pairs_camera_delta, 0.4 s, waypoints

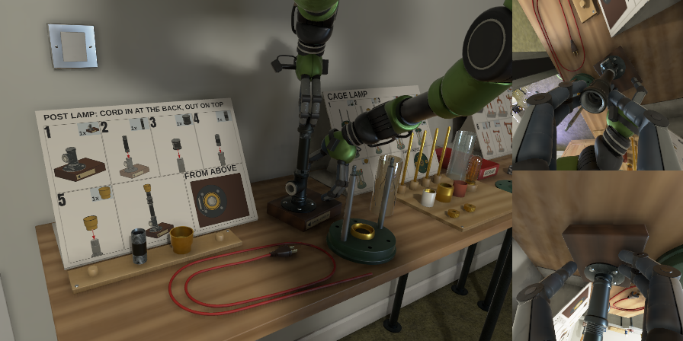R 151 42 981, -46 86 23, 66 50 -56, 60, tips 0 -39 145, 12 38 146, -12 38 147. L 111 -114 873, -4 99 9, -5 -10 99, 32, tips 0 25 145, 12 -24 146, -12 -24 146. Base. Camera 451, 5 -93 -36

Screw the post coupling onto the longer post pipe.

R: position x=+0 y=+9 z=-1 rotation rx=+0.5 ry=-0.5 rz=+0.5 grip=+8 thumb thumb_x=+0 thumb_y=+0 thumb_z=+0 index index_x=+0 index_y=+16 index_z=+1 middle middle_x=+0 middle_y=+0 middle_z=+0 | L: position x=-3 y=+0 z=-1 rotation rx=+2.2 ry=-45.1 rz=-17.9 grip=+9 thumb thumb_x=+0 thumb_y=+5 thumb_z=+0 index index_x=+0 index_y=-5 index_z=+0 middle middle_x=+0 middle_y=-5 middle_z=+0 | base forward=+0 left=+0 turn_left=+0.0
